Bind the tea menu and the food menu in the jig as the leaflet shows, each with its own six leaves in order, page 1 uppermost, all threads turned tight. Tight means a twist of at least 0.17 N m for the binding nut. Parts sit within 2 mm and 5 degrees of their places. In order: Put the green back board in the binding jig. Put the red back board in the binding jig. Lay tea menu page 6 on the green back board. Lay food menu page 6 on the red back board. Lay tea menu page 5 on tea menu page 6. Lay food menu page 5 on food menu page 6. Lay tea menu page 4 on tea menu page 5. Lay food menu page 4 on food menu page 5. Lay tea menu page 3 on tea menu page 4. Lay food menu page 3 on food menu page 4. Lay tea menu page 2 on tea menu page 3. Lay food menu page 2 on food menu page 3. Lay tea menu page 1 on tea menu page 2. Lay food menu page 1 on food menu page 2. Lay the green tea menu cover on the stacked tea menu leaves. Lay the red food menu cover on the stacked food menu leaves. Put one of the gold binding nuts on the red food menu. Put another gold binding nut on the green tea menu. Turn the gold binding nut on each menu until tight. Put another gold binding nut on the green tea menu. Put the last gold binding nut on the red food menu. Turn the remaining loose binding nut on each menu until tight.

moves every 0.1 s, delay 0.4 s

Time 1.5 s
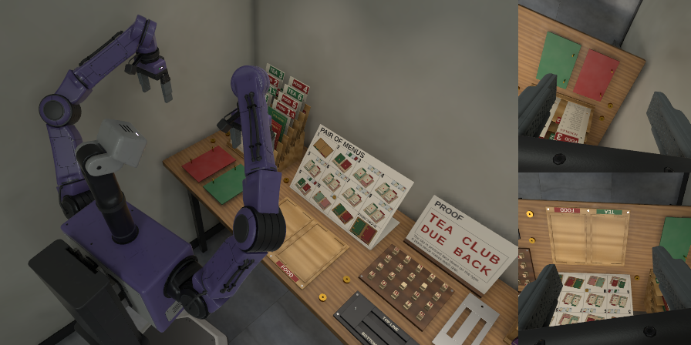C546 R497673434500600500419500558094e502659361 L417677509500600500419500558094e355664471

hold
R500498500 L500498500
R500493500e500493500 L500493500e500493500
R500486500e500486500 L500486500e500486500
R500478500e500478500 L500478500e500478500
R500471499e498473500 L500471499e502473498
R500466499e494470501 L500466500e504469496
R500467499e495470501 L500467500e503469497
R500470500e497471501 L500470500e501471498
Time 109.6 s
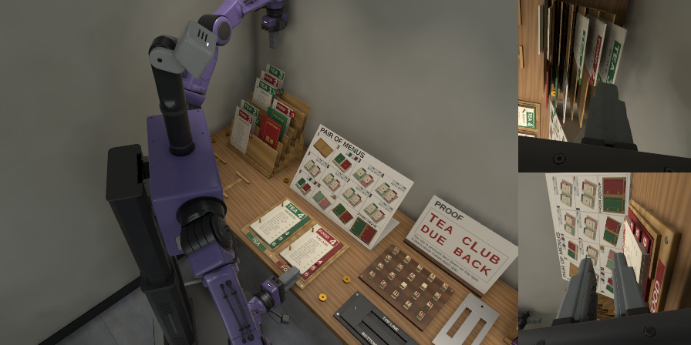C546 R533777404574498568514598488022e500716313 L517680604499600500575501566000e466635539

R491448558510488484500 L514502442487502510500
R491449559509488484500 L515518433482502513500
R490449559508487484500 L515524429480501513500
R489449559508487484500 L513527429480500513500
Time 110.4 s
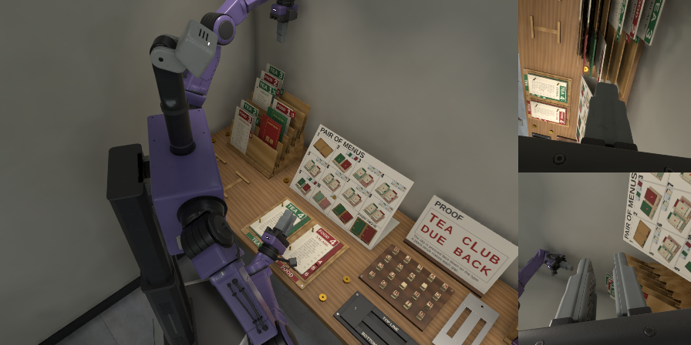C546 R529743441550463579544589514022e511721324 L523667580490598484575518563000e469631533

R496481522 L508532429477497509500
L506532430477496507500
L505532429476495506500
L505533430476495505500e504502500
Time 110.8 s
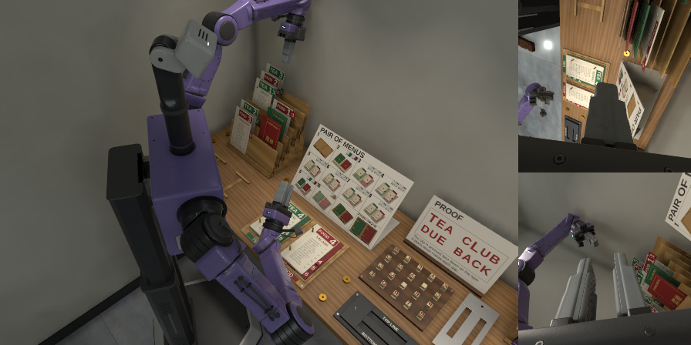C546 R525727459530450581556578528022e520723336 L527677557478590462571541557000e471629528

L505534431476495505500e507504500
L505535433476495504500e509506501
L504533437477495503500e510508503
L502524454484496502500
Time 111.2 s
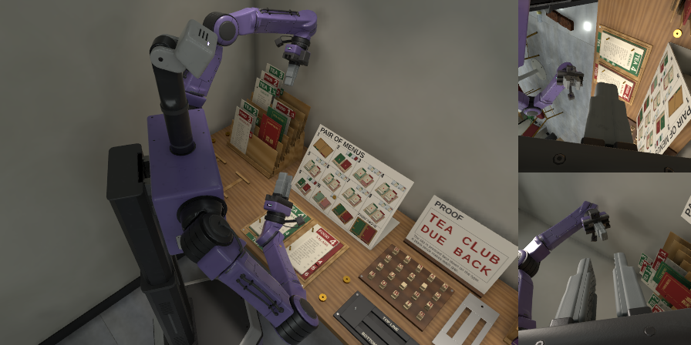C546 R524723462525448582558576530022e523723340 L529687535473576440564560548000e472628527

R499500500 L501513474491497501500
hold
L500501497
hold
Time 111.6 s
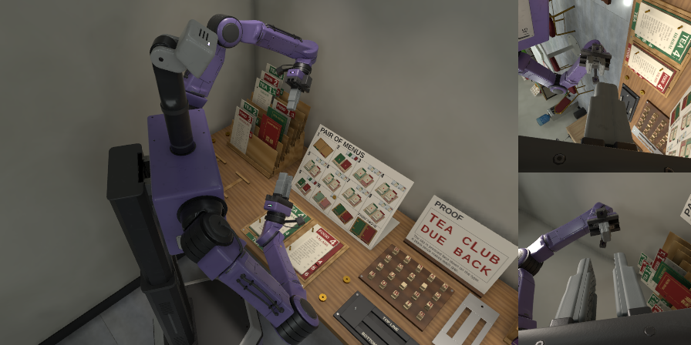C546 R525724462525448582558576530022e523723340 L530698514473556422559574533000e475630527

hold
L494495523507503498510
L487491547515506497513
L483487568521508495500e489492499
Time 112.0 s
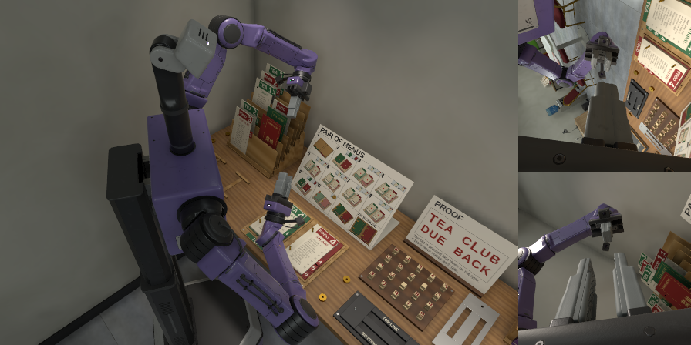C546 R524724462525448582558576530022e523723340 L530700510474552419558576531000e476631527

L481488576523508494500e490492497
L482489578524507493500
L484492579525506492500
L487494579525505491500
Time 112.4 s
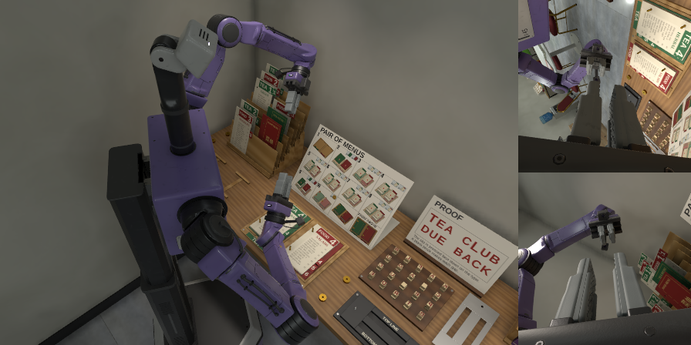C546 R525724462526448582558576530022e523723340 L528699518473560425561571535013e474630528

L488497581525504490500
L490500582524502489500
L492503582524500488500e494503507
L493505582524499488500
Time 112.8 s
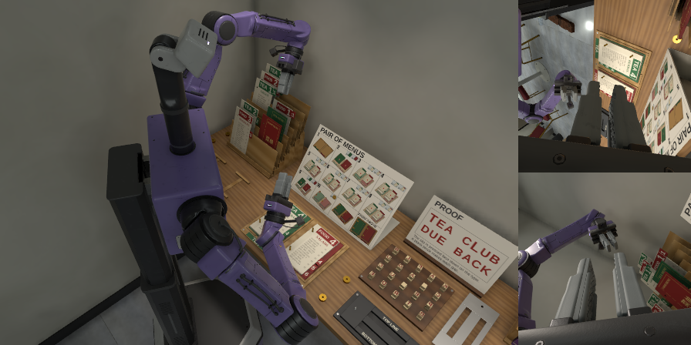C546 R524724462525448582558576530022e523723340 L523695543474579445569555547013e471628527

L494505582525498488500
L494505582525497488500
L495508580524497488500
L496517570521497489500
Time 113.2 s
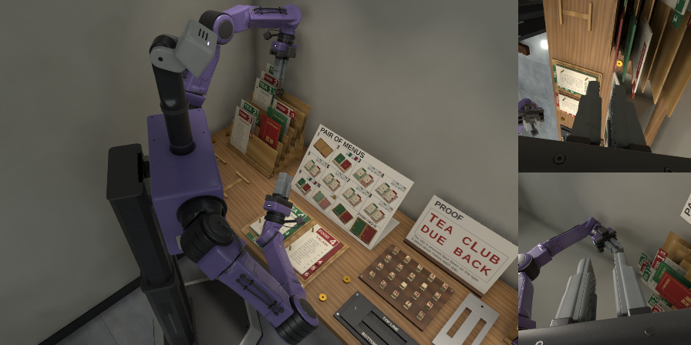C546 R524724463525448582558576530022e523723340 L520695569484593467575533557013e469628530

L497526556517497491500
L499524535
L500515518
L501505506503500499500
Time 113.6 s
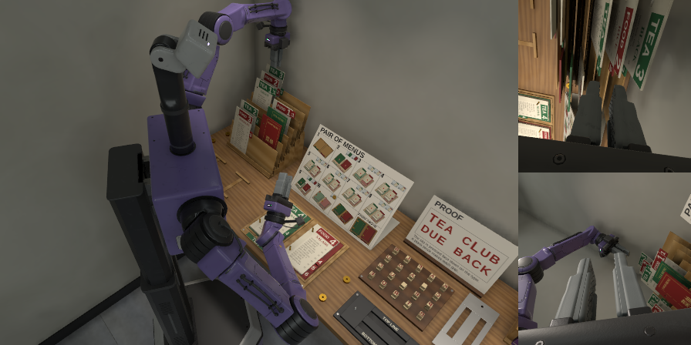C546 R524724462526448582558576530022e523723340 L519697594498600492576507565013e467631534

R500500499501500500500 L500501501
hold
hold
hold
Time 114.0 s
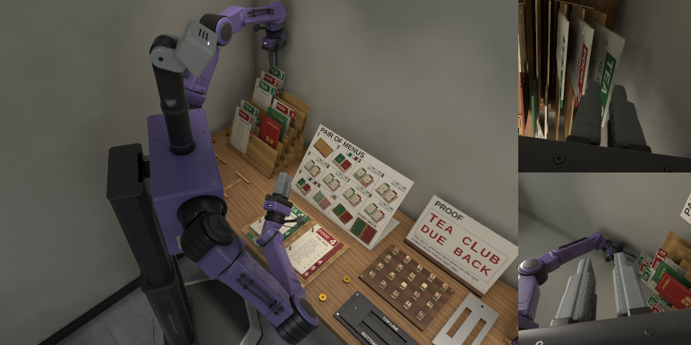C546 R524724463526448582558576530022e523723340 L518704606504600503575495566013e467634538

L501508501
L502515501
L503521501
L503522502
